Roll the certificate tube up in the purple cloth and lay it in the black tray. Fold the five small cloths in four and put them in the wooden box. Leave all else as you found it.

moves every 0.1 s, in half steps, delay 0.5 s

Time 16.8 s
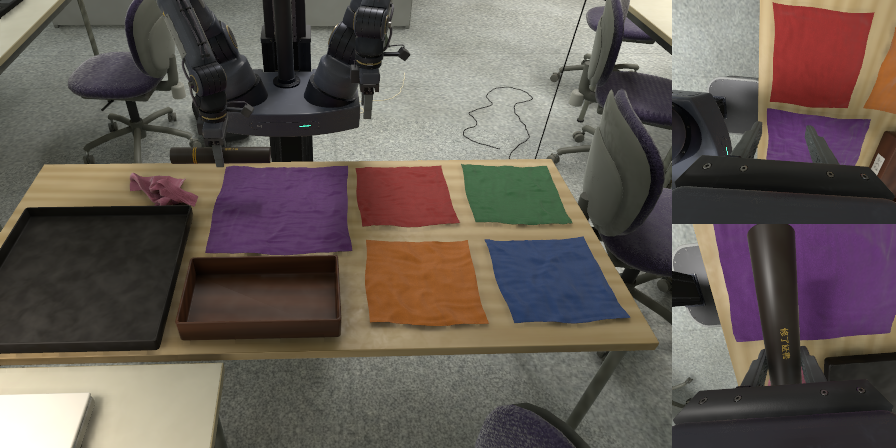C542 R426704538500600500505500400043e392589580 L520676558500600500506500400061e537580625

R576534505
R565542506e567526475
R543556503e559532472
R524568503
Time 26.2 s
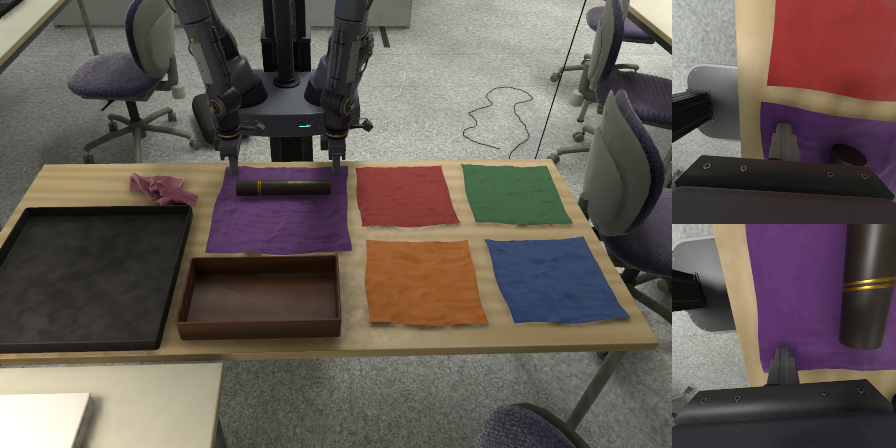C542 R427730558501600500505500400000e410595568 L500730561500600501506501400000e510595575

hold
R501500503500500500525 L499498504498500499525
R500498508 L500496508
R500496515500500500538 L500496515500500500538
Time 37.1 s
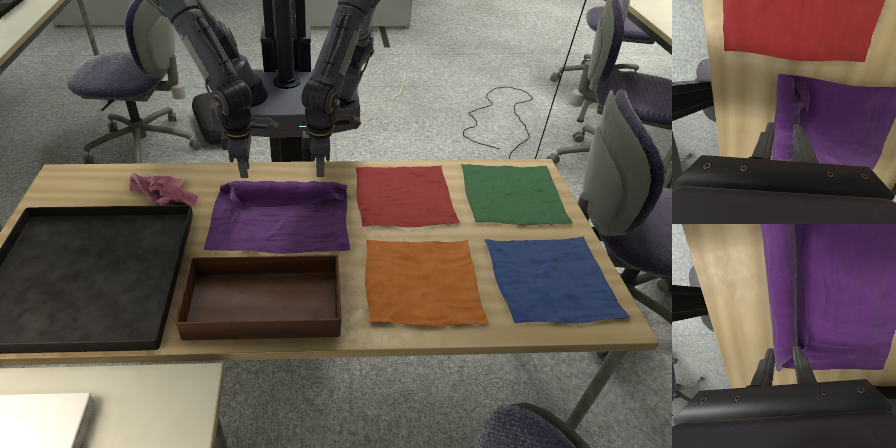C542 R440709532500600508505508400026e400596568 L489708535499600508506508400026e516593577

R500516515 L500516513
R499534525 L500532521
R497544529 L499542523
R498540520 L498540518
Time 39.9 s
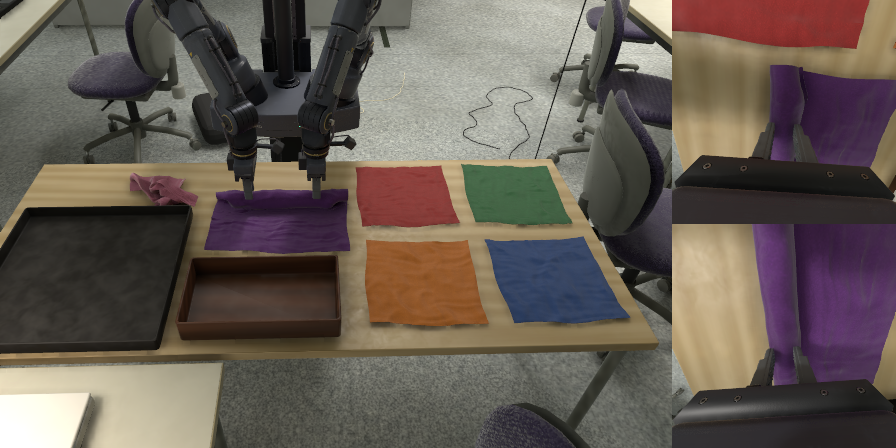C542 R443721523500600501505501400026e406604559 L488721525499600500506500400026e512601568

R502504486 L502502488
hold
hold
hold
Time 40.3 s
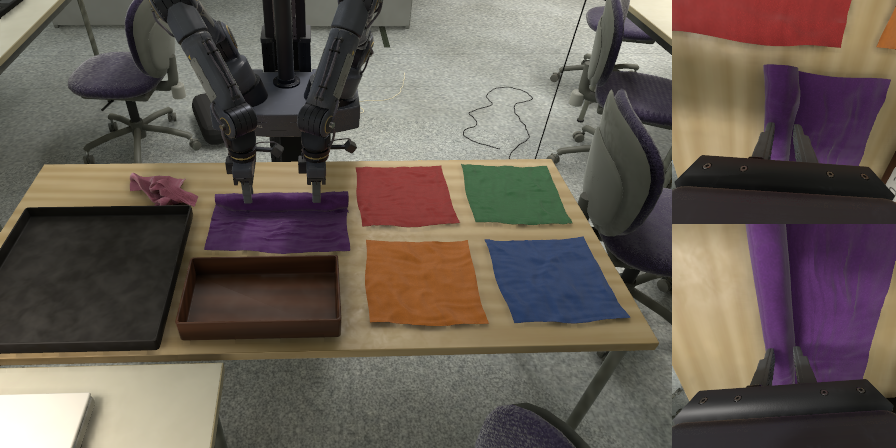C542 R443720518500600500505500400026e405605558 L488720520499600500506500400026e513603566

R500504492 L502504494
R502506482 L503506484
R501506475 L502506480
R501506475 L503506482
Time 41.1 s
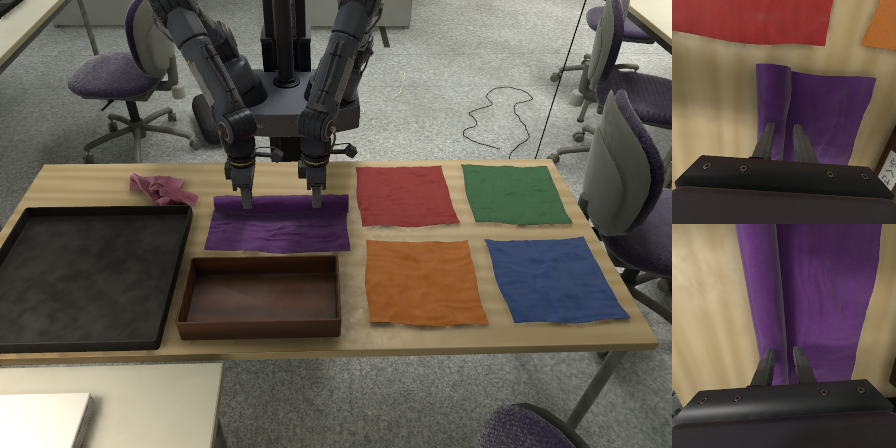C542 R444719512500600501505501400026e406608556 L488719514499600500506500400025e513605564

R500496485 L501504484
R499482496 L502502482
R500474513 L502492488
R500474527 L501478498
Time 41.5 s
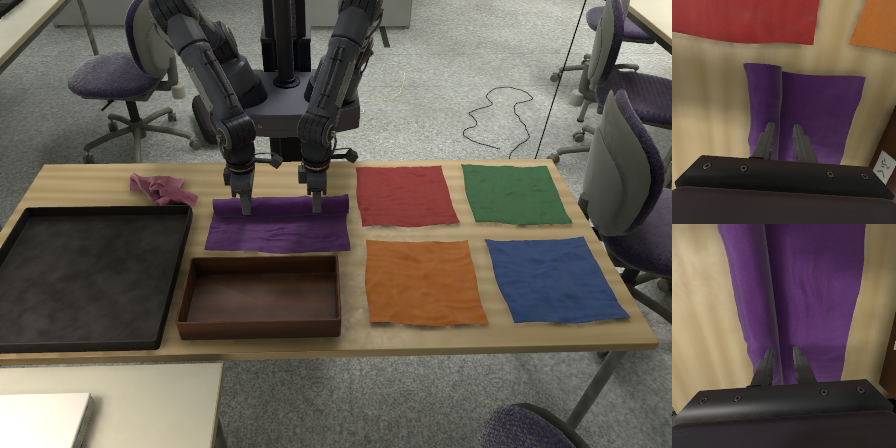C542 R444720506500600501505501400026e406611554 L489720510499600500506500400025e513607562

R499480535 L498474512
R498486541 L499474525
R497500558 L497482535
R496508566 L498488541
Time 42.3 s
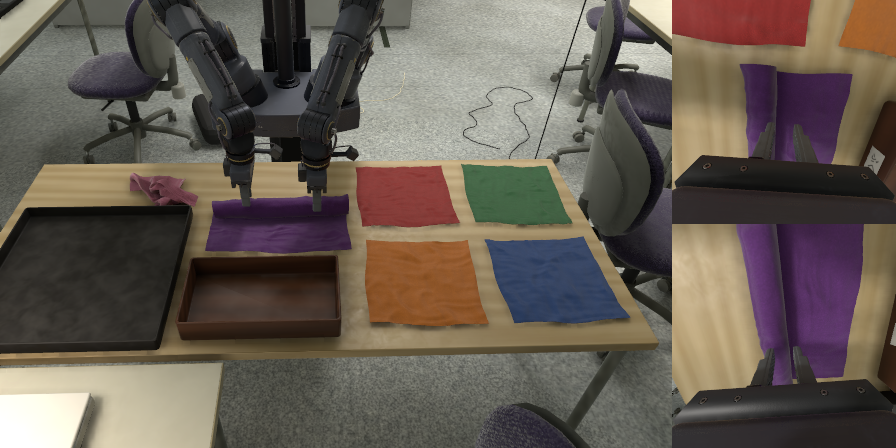C542 R444715511500600500505500400026e405607557 L489716509499600500506500400026e514607563

L501500504
hold
R501500504500500500504 L498500506500500500504
R499506516 L497506522
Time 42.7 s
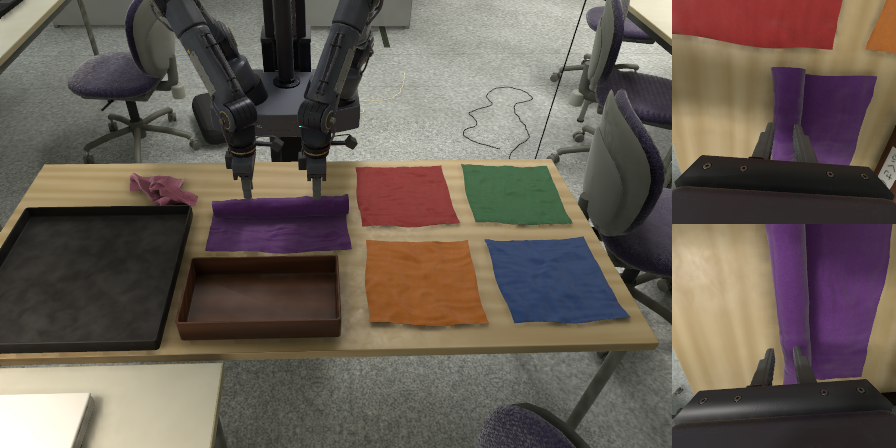C542 R443716519500600500505500400026e405603560 L488716519499600500505500400026e513601568

R499514525 L497514537
R498516518 L499516529
R501514504 L500512506
R501506490 L502506488
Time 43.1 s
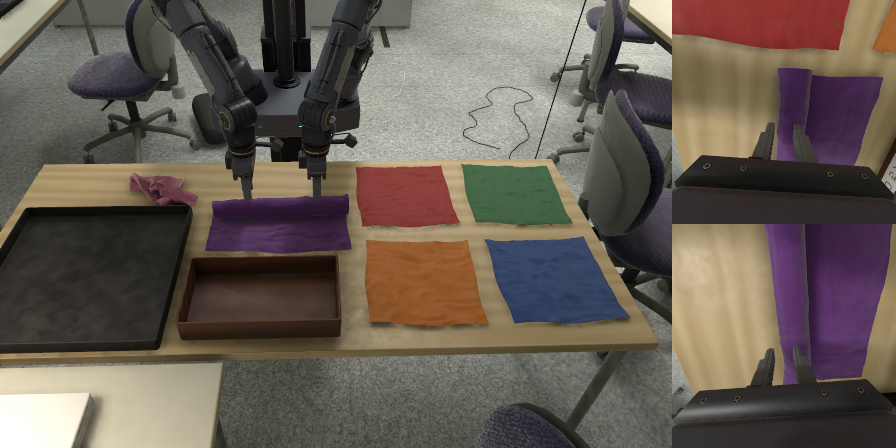C542 R443716519500600500505500400026e405603560 L488716521499600500506500400026e513600569

R500498479 L500500479
R500496475 L501496475
R502498473 L502498473
R501498475 L502498473
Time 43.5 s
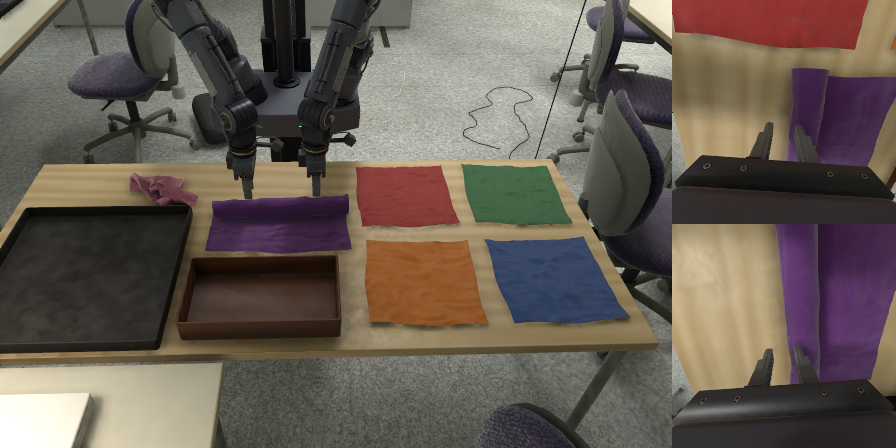C542 R443719522500600500505500400030e405603560 L488719526499600500506500400030e512599569

R501498475 L500498473
R501500475 L500498475
R501500475 L501500475
R501500475 L501500475
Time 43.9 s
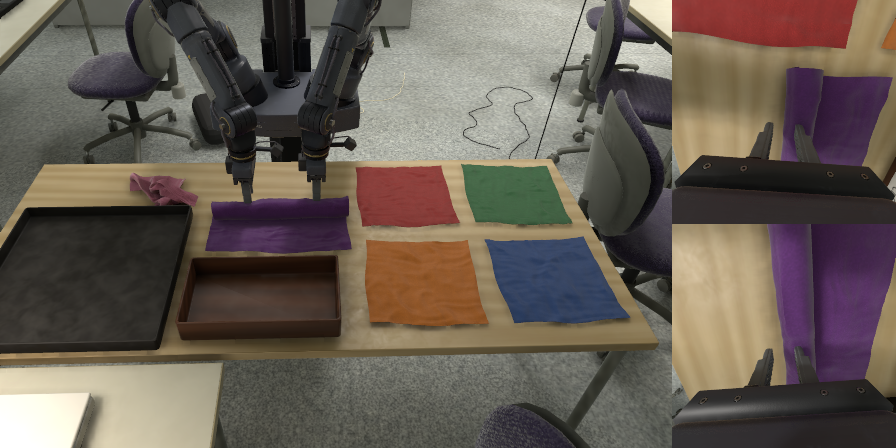C542 R443719518500600500505500400030e405605558 L488719522500600500506500400030e512601567

R501502475 L502502473
R501504475 L502504473
R501504475 L502504473
R501502475 L502502473
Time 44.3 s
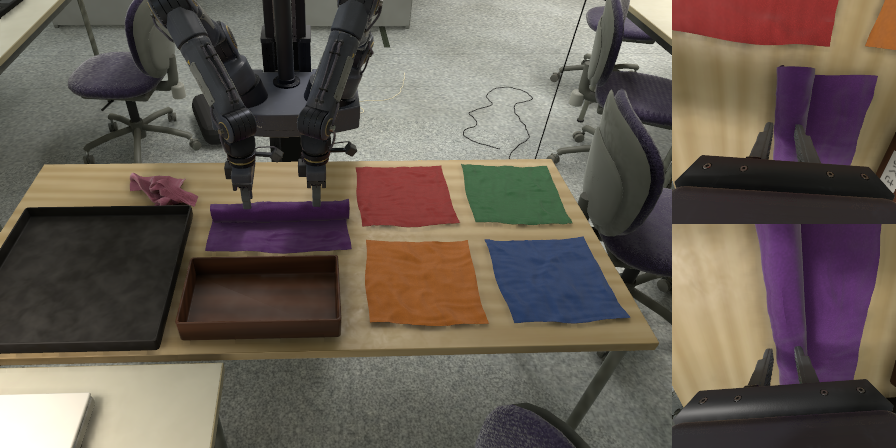C542 R444720512500600500505500400030e406607556 L488719516499600500506500400030e513604565

R500502475 L502502473
R500500475 L502500473
R501498475 L501498475
R501498475 L501498475
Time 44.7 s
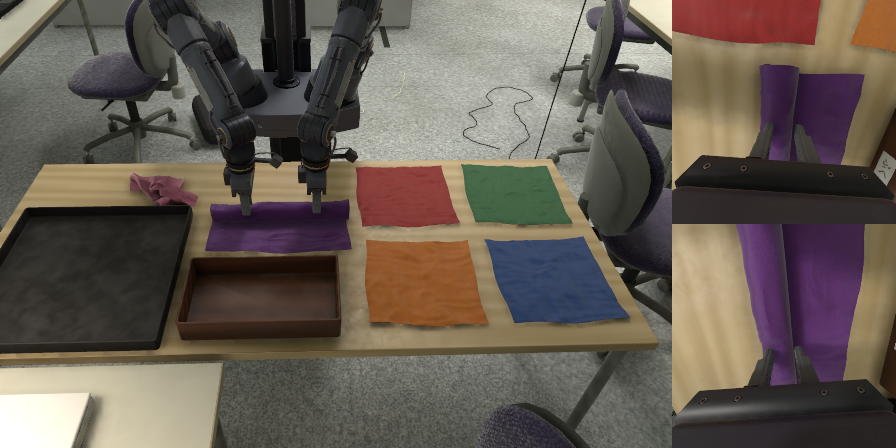C542 R444720506500600500505500400030e406610554 L489720510499600500506500400030e513607562

R501498475 L500496475
R501498475 L500496473
R501498475 L501498475
R500498475 L501500475
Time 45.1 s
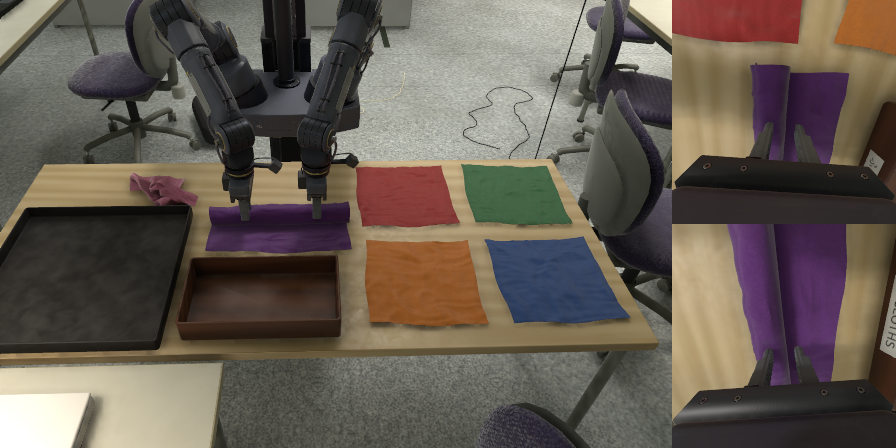C542 R444720501500600501505501400030e407613552 L489720504499600500506500400030e512610560

R501500475 L502500473
R501500477 L502500473
R501500477 L501500475
R502498482 L500498481
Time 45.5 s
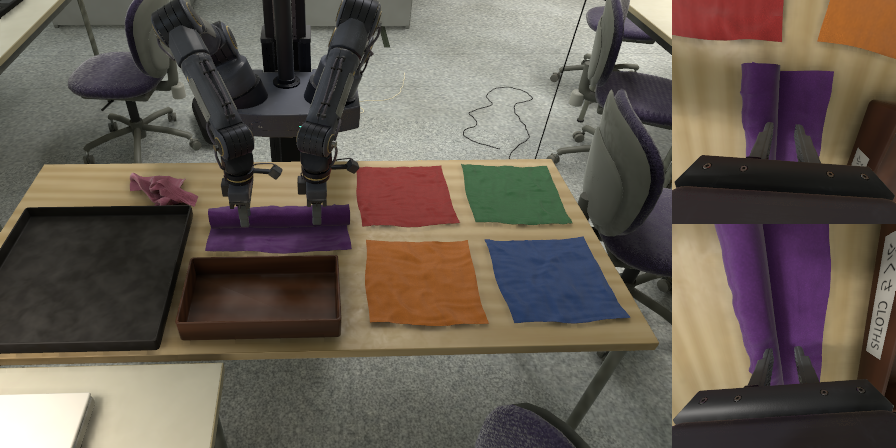C542 R444719495500600501505501400030e408617550 L489719498499600500506500400030e512613558

R502492486 L500492487
R502482494 L500482494
R499474502 L499474502
R498472520 L500472521
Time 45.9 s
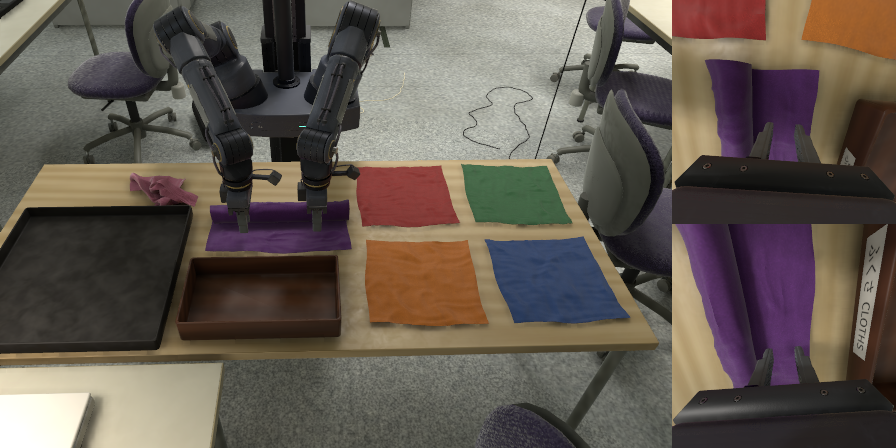C542 R445720490500600501505501400030e409620548 L490719492499600500506500400030e512618555

R498476541 L499474542
R498482552 L498482552
R498490554 L497490556
R496502560 L497504562
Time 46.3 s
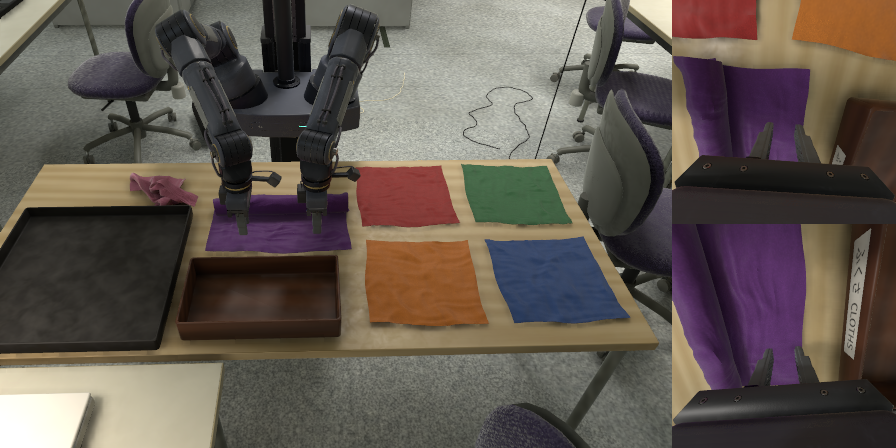C542 R445718487500600501505501400030e410622547 L490718490499600500506500400030e511619554

R497510562 L497512564
R499510544 L499510544
hold
R499500502
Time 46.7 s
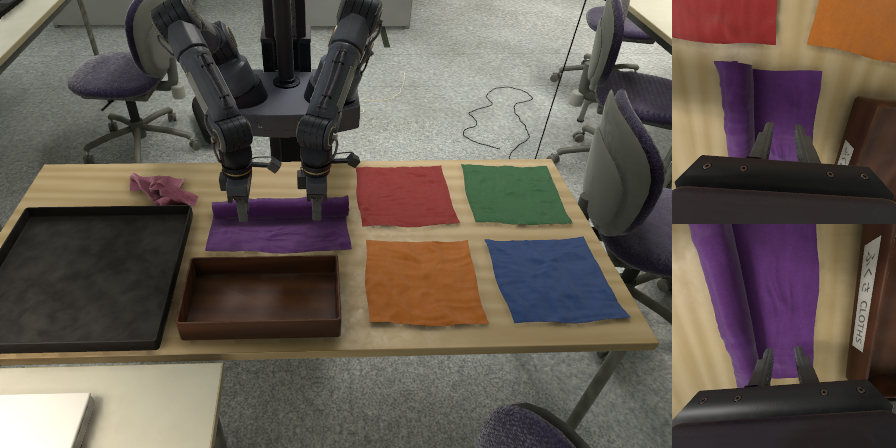C542 R445713495500600500505500400030e408615551 L489713498499600500506500400030e513612559

L499500502
hold
R498498512500500500496 L498498512500500500496
R498496539 L498496539
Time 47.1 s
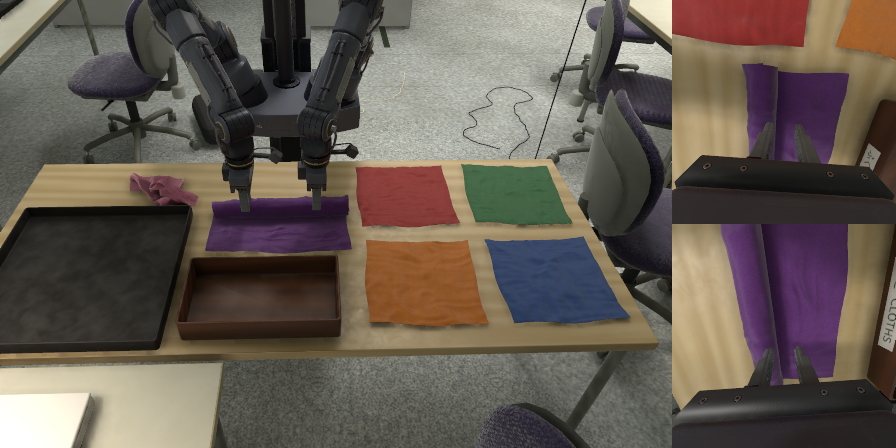C542 R444715505500600500505500400030e406609555 L489715508499600500506500400030e514606563

R496496566 L496494566
R497500577 L496500578
R497508568 L497510570
R499520544 L499520542
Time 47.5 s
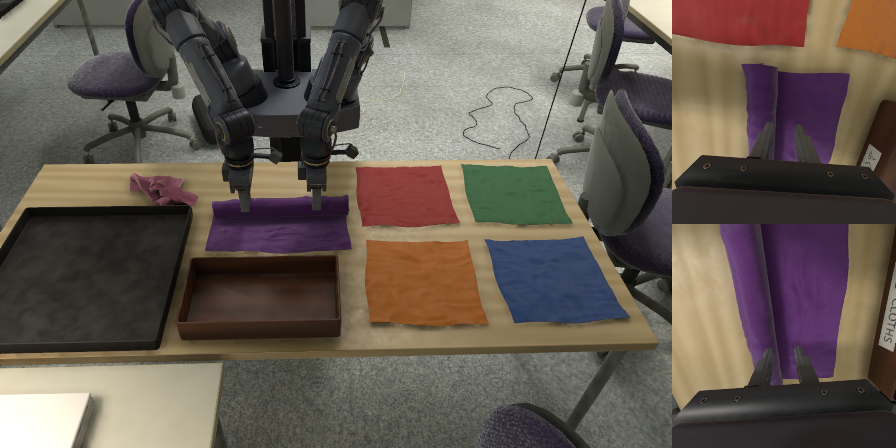C542 R444715505500600500505500400030e406609555 L489715508499600500506500400030e514606563

R498526518 L500524519
R499524502 L501522504
R499514496 L499516496
R500504487 L500506487
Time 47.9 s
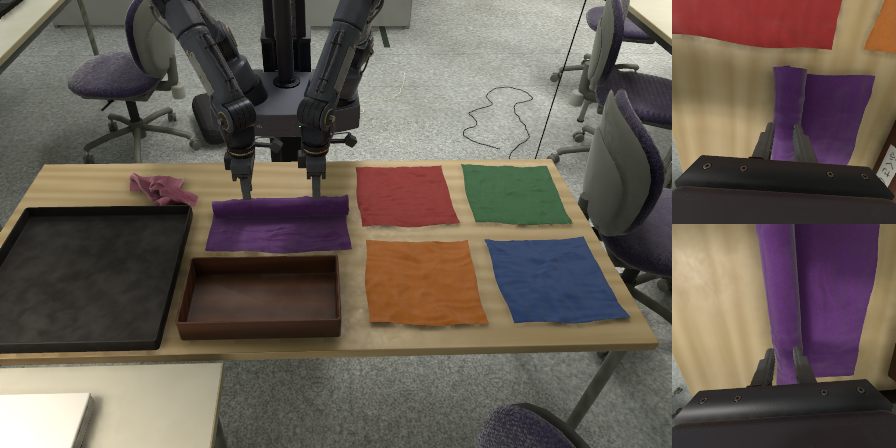C542 R443715518500600500505500400026e404604559 L488715521499600500506500400026e514600568

R500502481 L502502482
R501502477 L501502475
R501502477 L501502477
R500502479 L500500479
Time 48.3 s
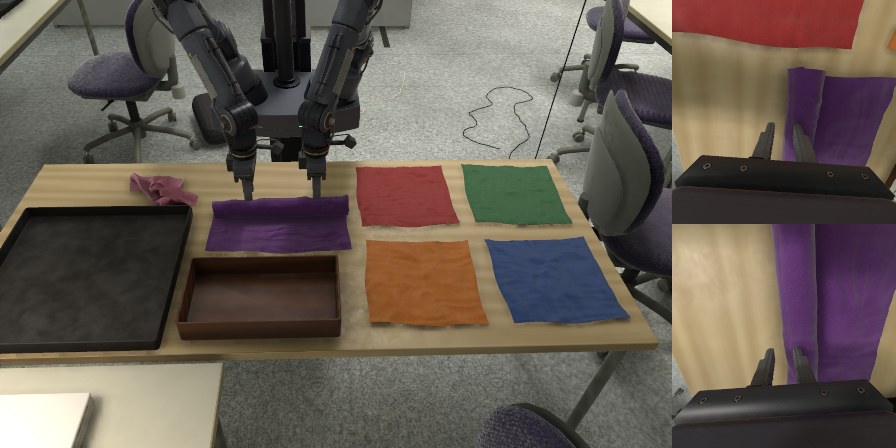C542 R443720521500600500505500400026e405604559 L488719524499600500506500400026e513600568

R501502477 L501500477
R499502477 L501502475
R498502479 L501502477
R499504477 L499502477
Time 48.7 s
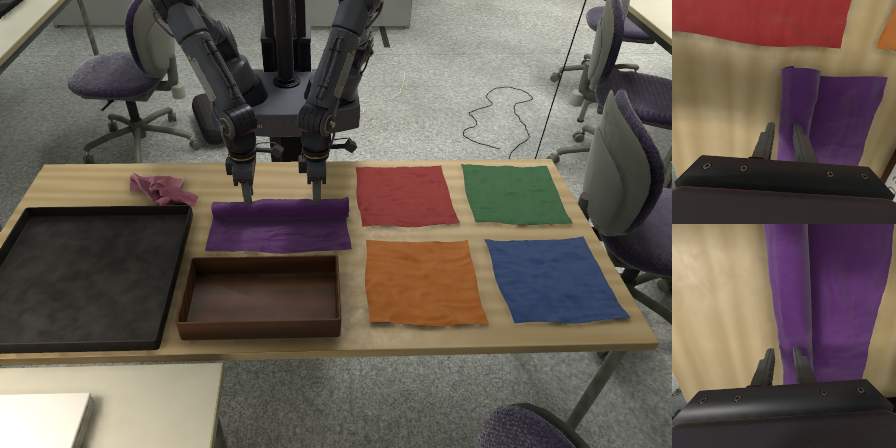C542 R443720517500600500505500400026e405605558 L488720520500600500506500400026e513602566

R501504477 L501502477
R501504477 L501504477
R500504479 L501502477
R500502479 L501498477
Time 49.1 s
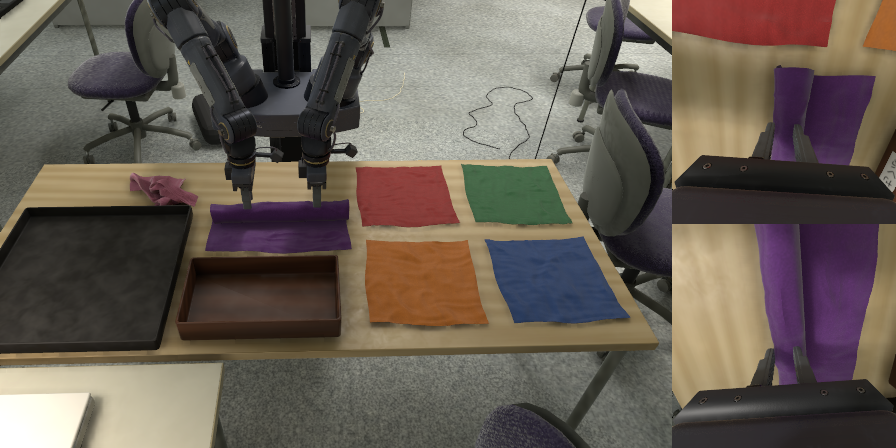C542 R444720512500600500505500400026e406608556 L488720515500600500506500400026e513605564

R501500477 L501500477
R501500475 L501500477e491514489
R501500475 L500500475
R500502475 L500500475
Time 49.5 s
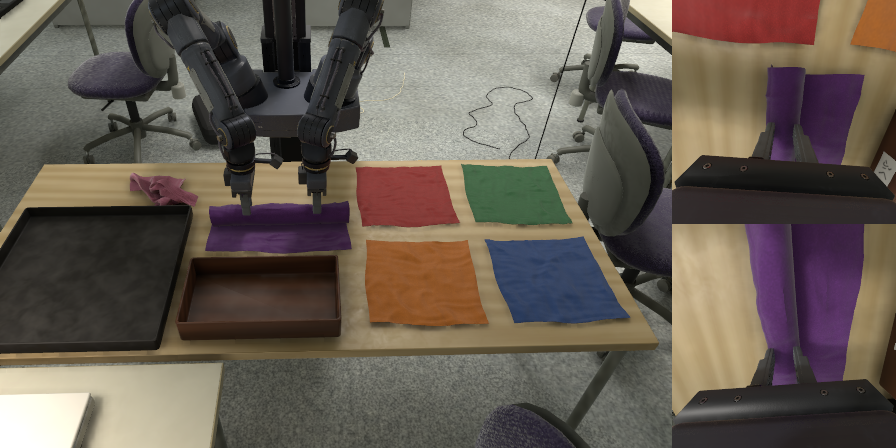C542 R444720507500600500505500400026e406611554 L489720510499600500506500400026e513608562

R499502477 L501500477
R501502477 L500500479
R500502481 L500502481
R499504489 L499502489
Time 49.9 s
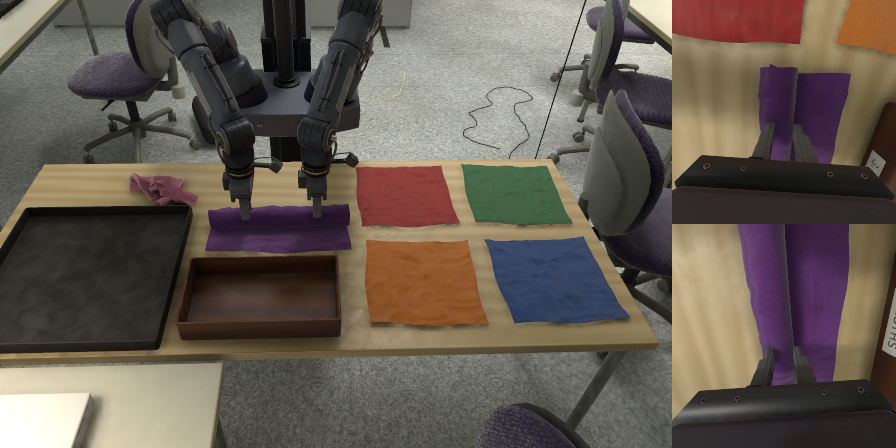C542 R444720502500600501505501400026e407613552 L489720505500600500506500400026e513610560

hold
R497504501
L499502502
L499498502
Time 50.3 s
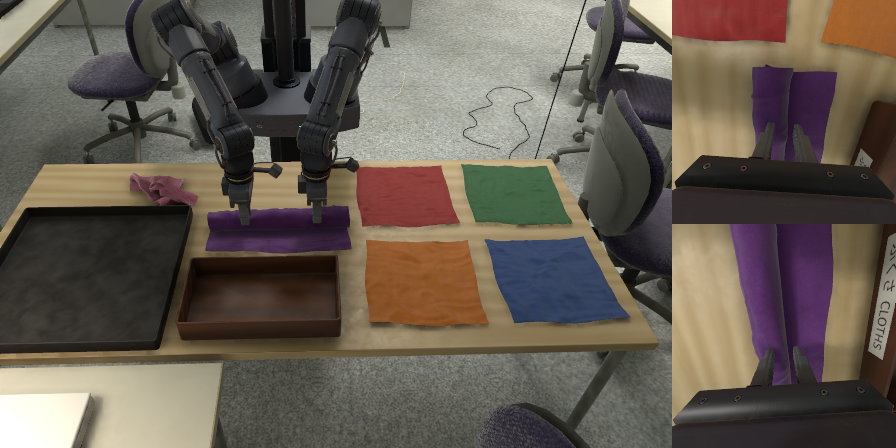C542 R445719496500600501505501400026e408616550 L489719499500600500506500400026e512613558

L499488502
L500478508
L497476530
L496484553
L497498564
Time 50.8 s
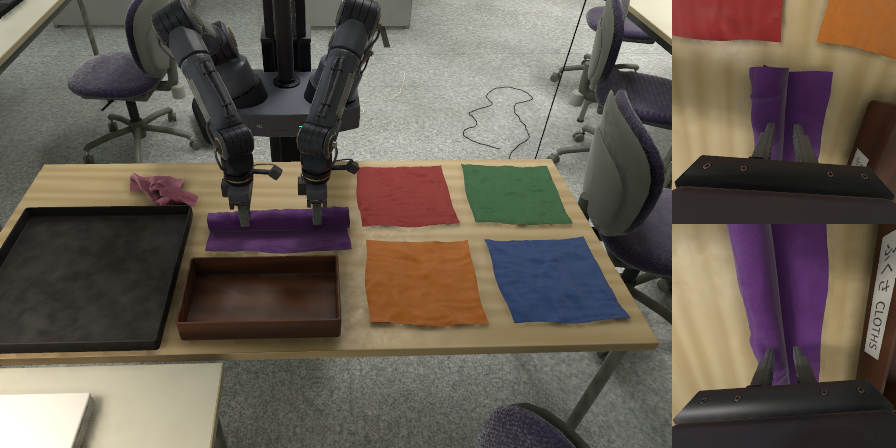C542 R445719495500600501505501400026e408617549 L489719498500600500506500400026e512614557

L497510556
L498520533
L500522513
L501516503
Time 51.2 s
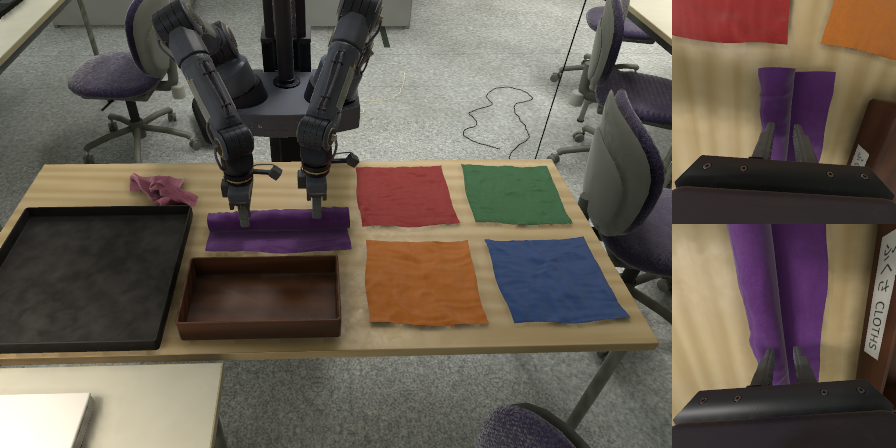C542 R445719495500600501505501400026e408617549 L489716502499600500506500400026e513611559

R497500501 L500508500
R497490501
R498480508
R499476529
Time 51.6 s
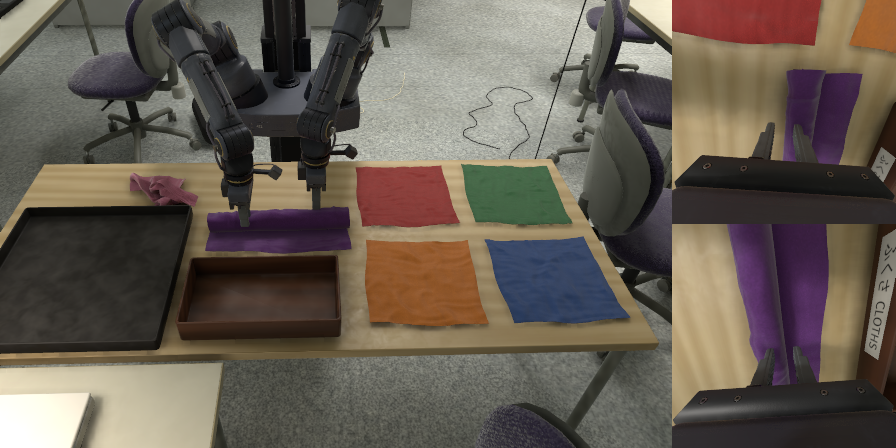C542 R445719495500600501505501400026e408617549 L488719511499600500506500400026e513606563

R499482550
R498496560
R498510554
R499520531
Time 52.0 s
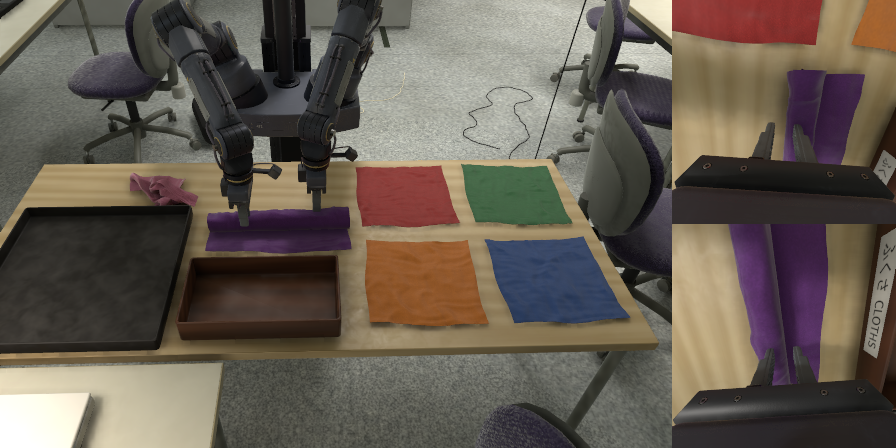C542 R444718495500600501505501400026e408617549 L488720511499600500506500400025e513606563

R499522510
R499516502
R501506498 L500504500
R501504490 L501502490
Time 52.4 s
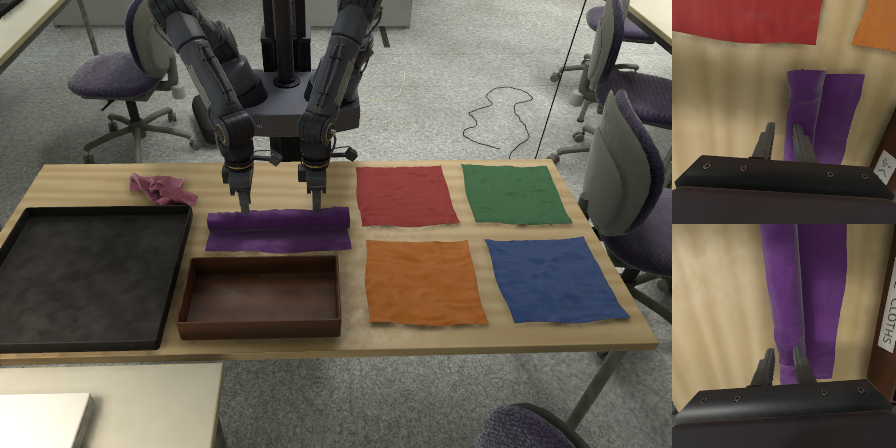C542 R444716505500600500505500400026e406610554 L488720511499600499506500400026e513606563

R500502481 L502502482
R501502477 L501502477
R501504477 L501502475
R499504477 L501504475
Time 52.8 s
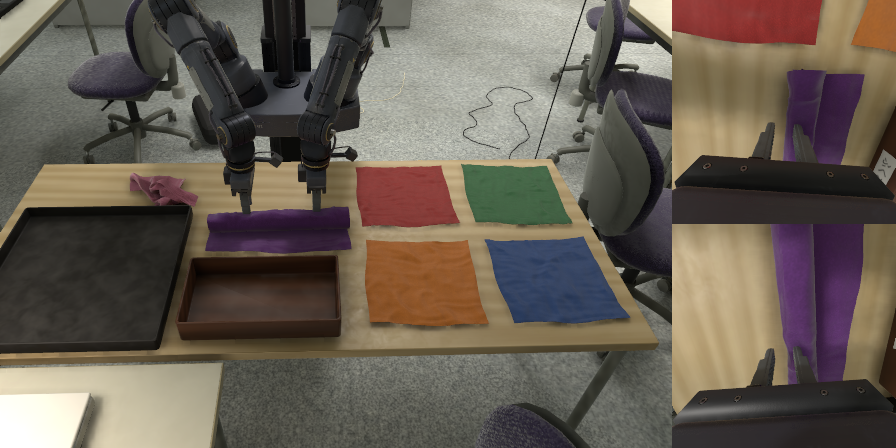C542 R444720507500600500505500400026e406610554 L488720511499600499506499400026e513606563

R501502477 L501502477
R501504477 L501502475
R499504477 L500504475
R499504477 L500506475
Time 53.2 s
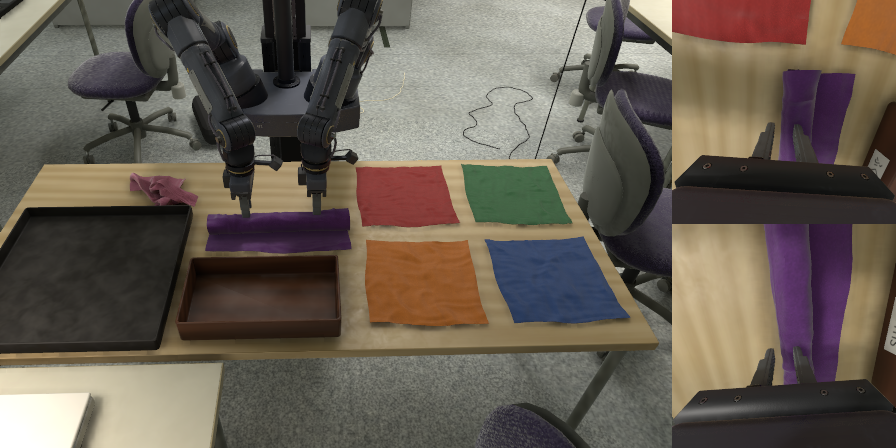C542 R444719503500600500505500400026e407612553 L489719507500600500506500400026e513608561

R499506477 L501506475
R499506477 L501504477
R501504477 L501502475
R501498477 L501498475
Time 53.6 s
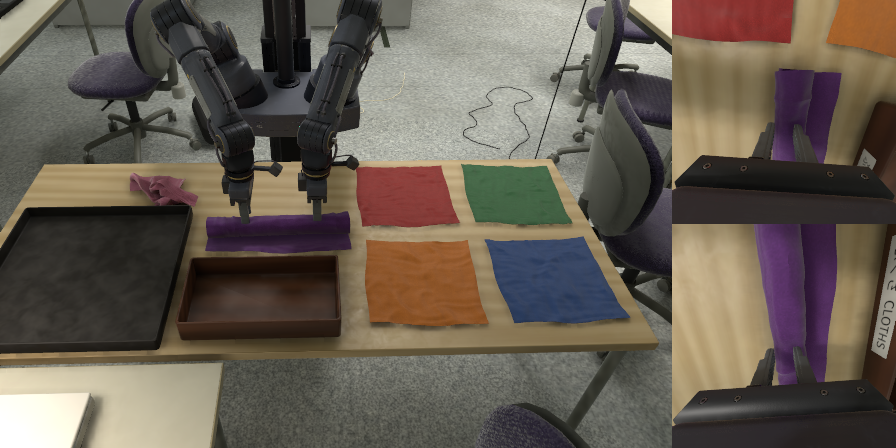C542 R445720498500600500505500400026e407615551 L489719501500600500506500400026e513612559

R501500475 L500498473
R500500475 L500500473
R500500475 L500500475
R501502477 L500502475
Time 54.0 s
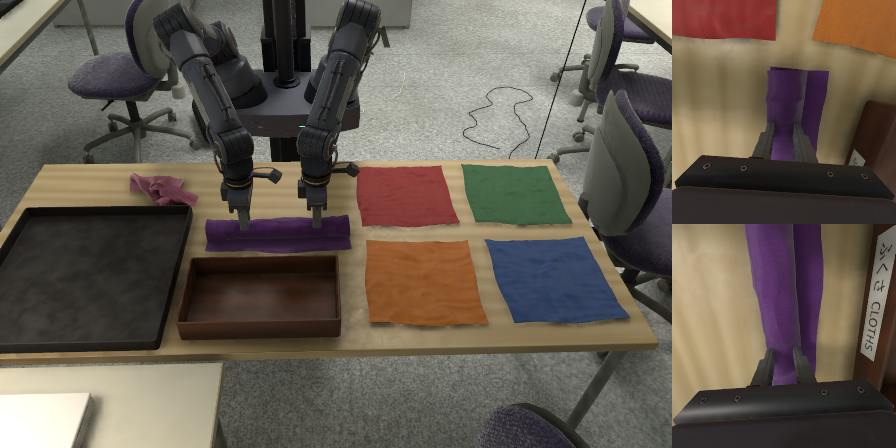C542 R445720492500600500505500400026e408619548 L489720496500600500506500400026e512616556

R501502477 L500502475
R501502477 L500502475
R500502479 L500502479
R499502489 L499502489
